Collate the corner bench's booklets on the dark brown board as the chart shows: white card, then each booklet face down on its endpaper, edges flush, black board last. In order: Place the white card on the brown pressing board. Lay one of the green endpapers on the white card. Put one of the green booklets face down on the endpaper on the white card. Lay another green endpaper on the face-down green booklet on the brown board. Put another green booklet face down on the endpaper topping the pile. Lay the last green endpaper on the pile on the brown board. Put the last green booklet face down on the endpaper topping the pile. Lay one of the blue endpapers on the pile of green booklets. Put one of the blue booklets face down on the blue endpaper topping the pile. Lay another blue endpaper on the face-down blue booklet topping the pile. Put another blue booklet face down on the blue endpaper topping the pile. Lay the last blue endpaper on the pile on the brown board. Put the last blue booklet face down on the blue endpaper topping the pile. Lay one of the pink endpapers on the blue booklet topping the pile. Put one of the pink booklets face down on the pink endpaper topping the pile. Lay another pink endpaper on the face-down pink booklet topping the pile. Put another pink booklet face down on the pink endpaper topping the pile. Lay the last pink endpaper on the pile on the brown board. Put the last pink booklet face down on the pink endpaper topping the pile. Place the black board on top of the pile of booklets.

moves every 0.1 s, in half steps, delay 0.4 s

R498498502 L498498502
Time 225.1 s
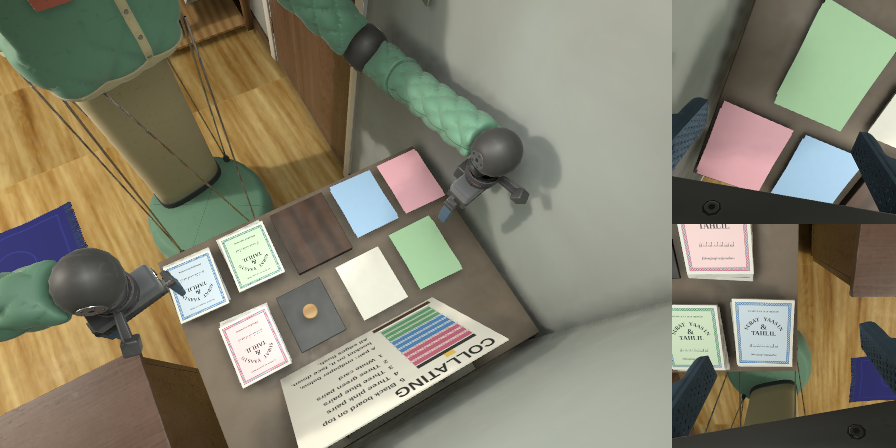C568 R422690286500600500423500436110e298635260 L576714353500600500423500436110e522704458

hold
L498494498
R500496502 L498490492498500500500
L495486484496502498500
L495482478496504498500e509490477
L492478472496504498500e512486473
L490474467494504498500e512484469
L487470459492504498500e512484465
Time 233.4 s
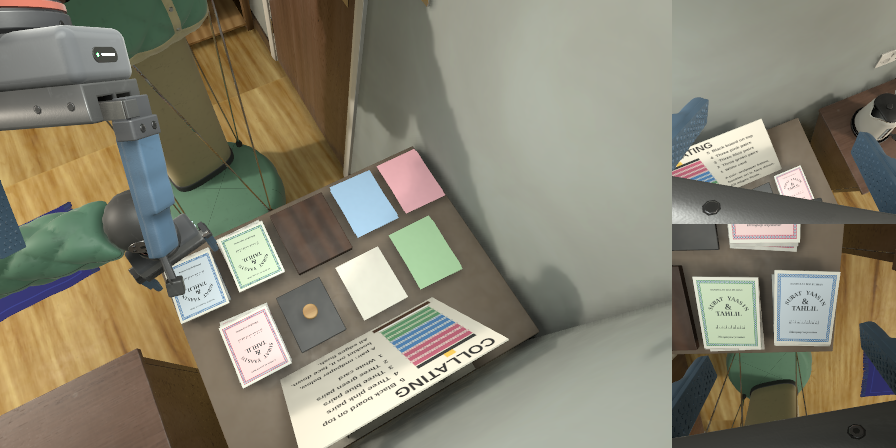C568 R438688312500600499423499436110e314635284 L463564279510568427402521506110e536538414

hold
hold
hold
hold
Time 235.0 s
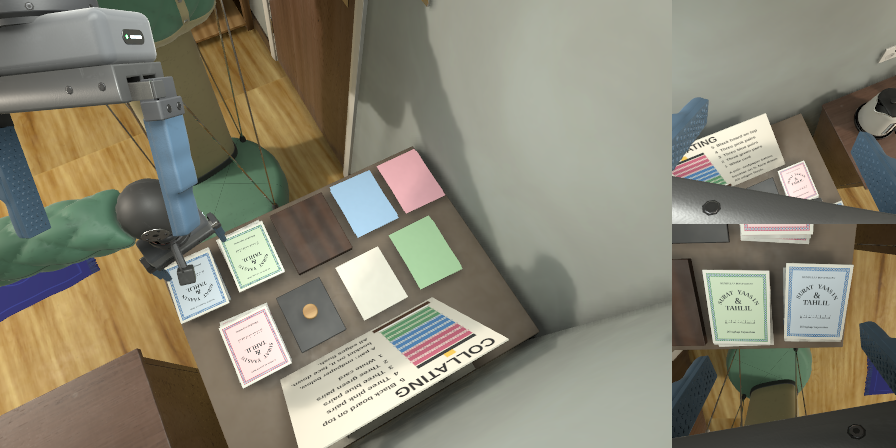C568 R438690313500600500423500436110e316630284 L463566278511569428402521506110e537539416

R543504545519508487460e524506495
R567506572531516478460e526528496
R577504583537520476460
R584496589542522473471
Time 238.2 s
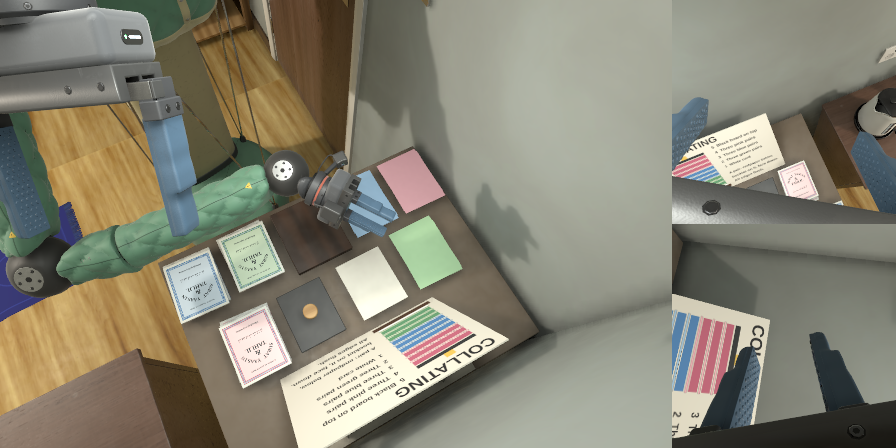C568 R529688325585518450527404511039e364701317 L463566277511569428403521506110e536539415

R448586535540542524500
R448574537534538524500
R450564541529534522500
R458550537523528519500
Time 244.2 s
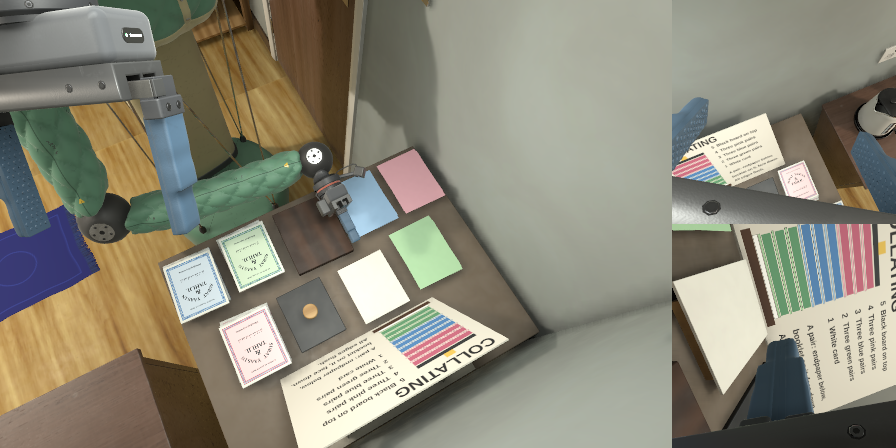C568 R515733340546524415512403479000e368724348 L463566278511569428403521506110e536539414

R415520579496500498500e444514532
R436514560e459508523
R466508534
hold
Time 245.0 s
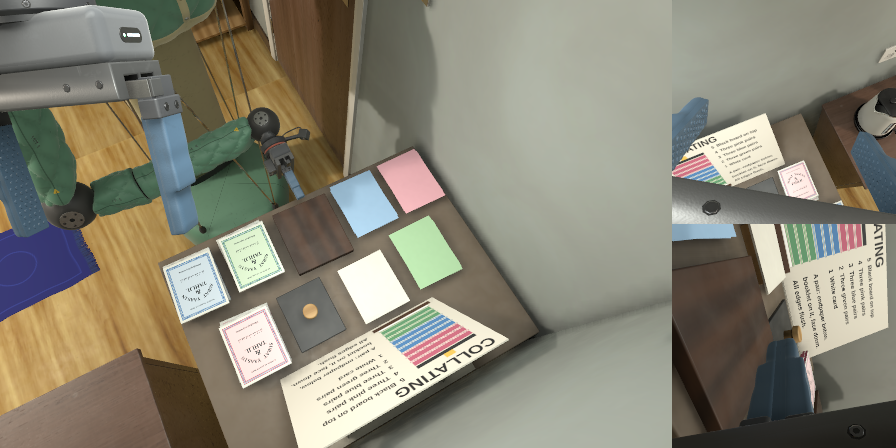C568 R483740368547519414509402483000e345729358 L463566278511569428403521506110e536539414

R567486442521500511500e555492479
R589482418529500514500e574486469
R595484414533500516500e580484469
R587494420531500516500e577484475
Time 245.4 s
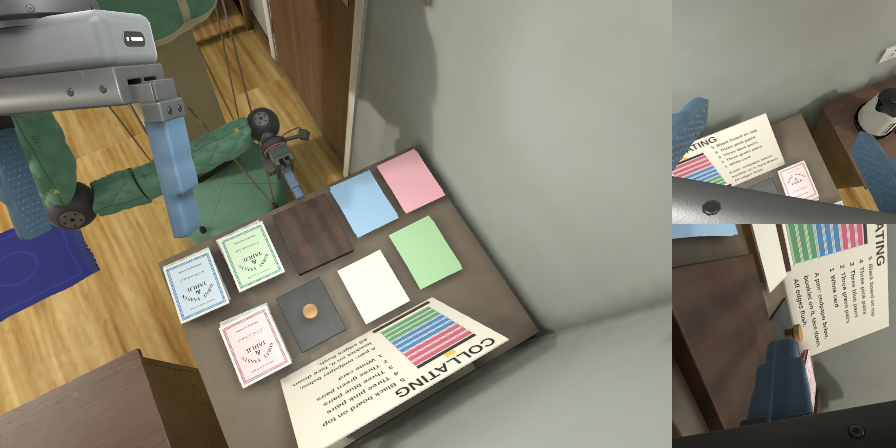C568 R483740368546520414509402482000e346730359 L463566277511569428402521506110e536539414

R578502429529498514500e573482479
R570508436525498513500e569482482
R563512442523500511500e567482484
R553514451521500509500
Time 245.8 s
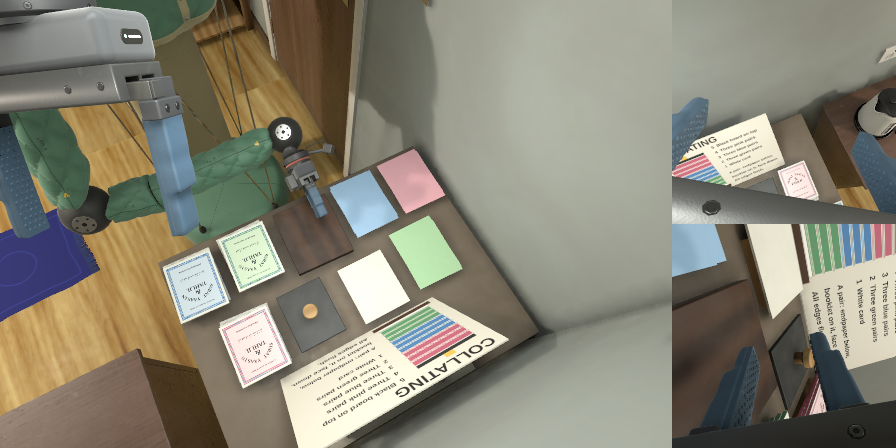C568 R502738350542543420520410462040e363727353 L463566277511569428402521506110e536539414

R542510463514500507500
R521506483508498505500
R508498494
R498498500500500500500
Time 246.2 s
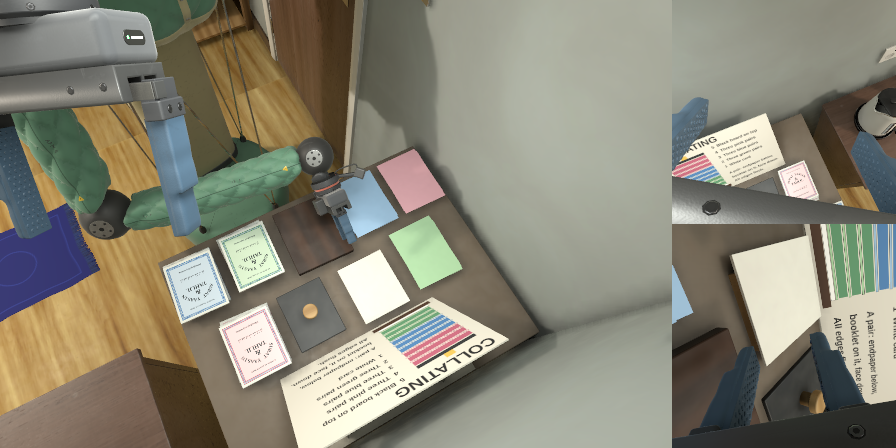C568 R516740338538558428527419449040e372724351 L463566278511569428403521506110e536539414

hold
R500498496498500498500
R517502455490500495500
R533508416481500491500
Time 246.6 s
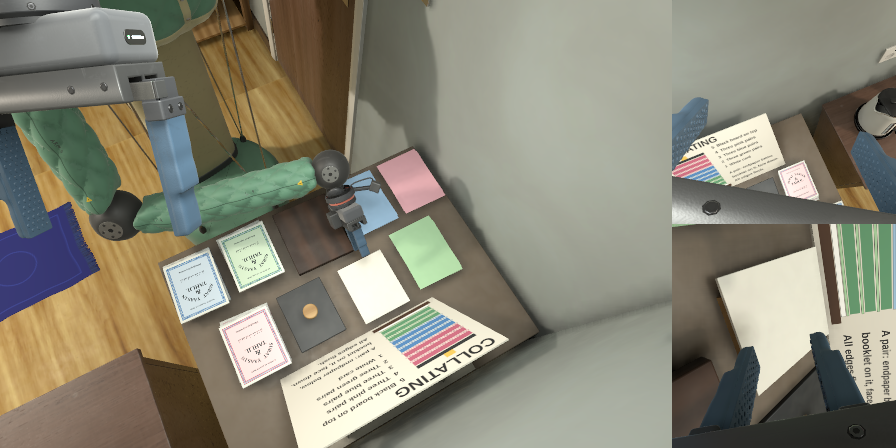C568 R522742333536565433531424443040e378723349 L463566278511569428402521506110e536539414

R529516424486500493500
R517520455
R507524484
R504522494
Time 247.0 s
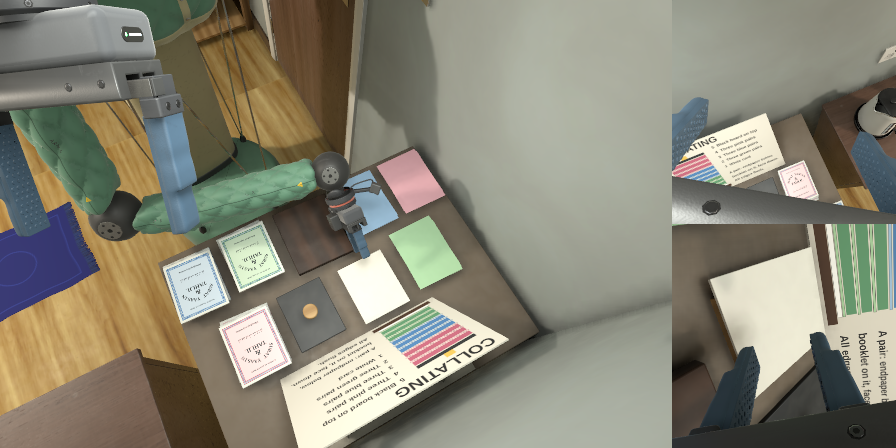C568 R524742327537560429528420447040e379721347 L463565278511569428403521506110e536539414

R502518500
R500512502
R496504506
R495500508
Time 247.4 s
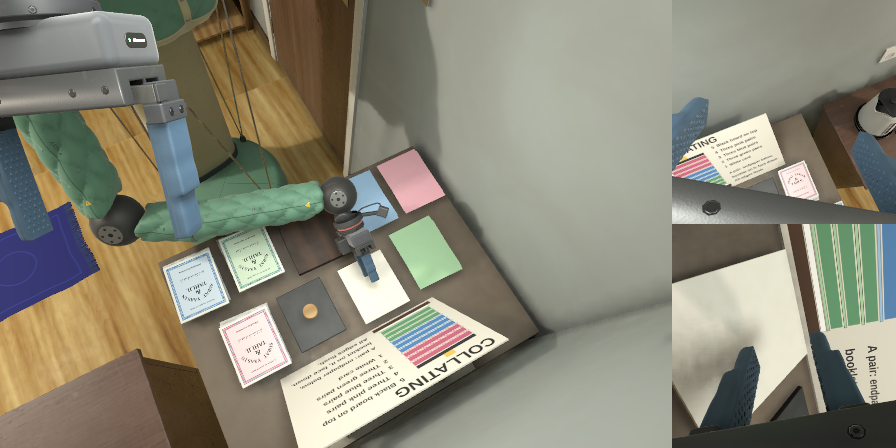C568 R528748317539556427527417450040e380720346 L463566277511569428402521506110e536539414

R495500510
R495498510
R495492508e506496494
R495484508
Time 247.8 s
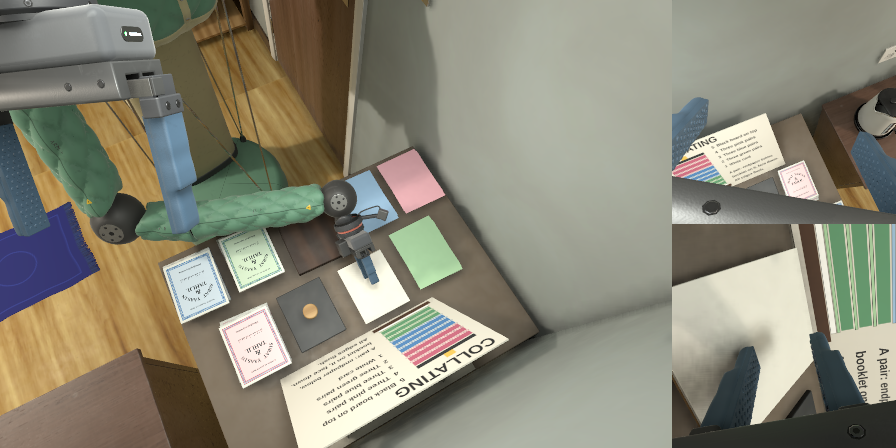C568 R528750318539556427527417451039e380721347 L463566278511569428403521506110e536539414

R488472529504500502500
R477466557510500503500
R470464574512500505500
R470468574512500507500
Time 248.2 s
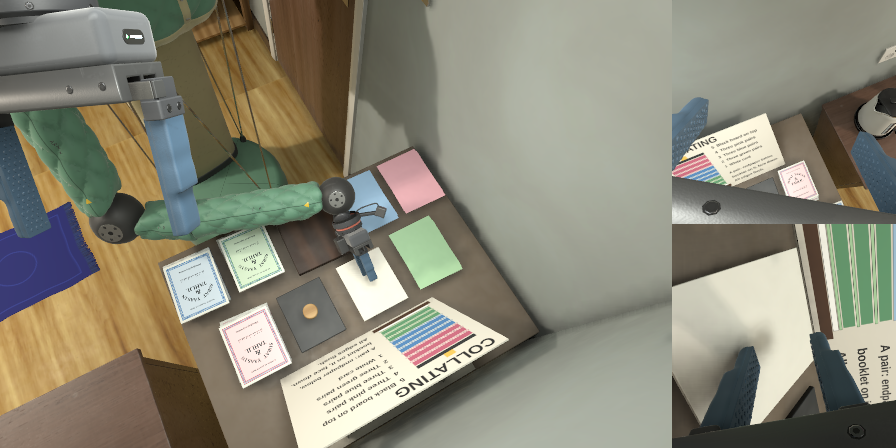C568 R527750319539556427527417451040e379721347 L463566278511569428403521506110e536539414

R479480551
hold
hold
hold
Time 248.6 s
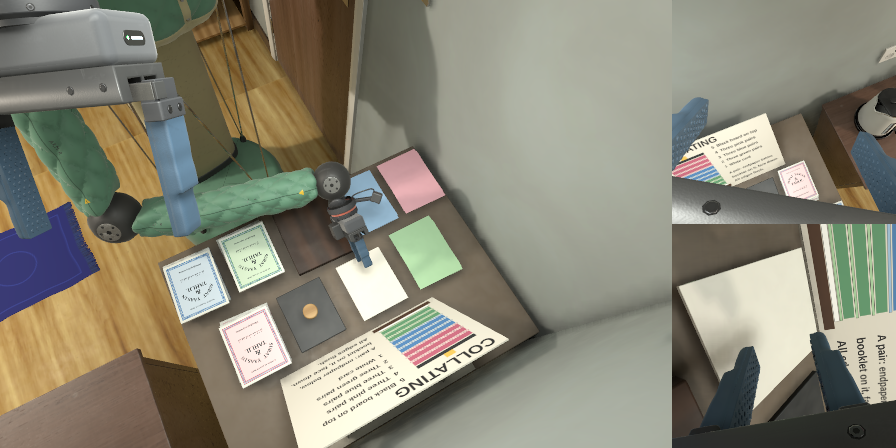C568 R523744329538561430528421446040e377722349 L463566278511569428403521506110e536539414

hold
hold
R506510504494500496500
R514526505488500495500
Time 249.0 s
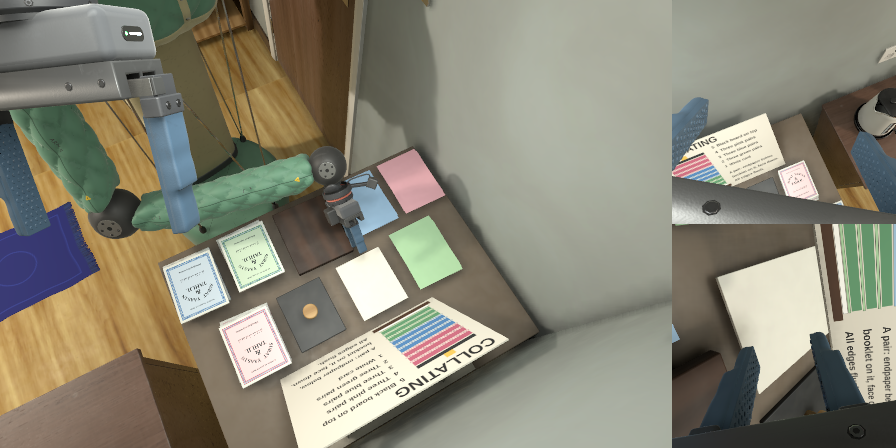C568 R520742335536564432530423443040e377724351 L463566278511569428403521506110e536539414

R518538505488500493500
R516540503490500495500e514498505
R508536502494500496500
R502528500
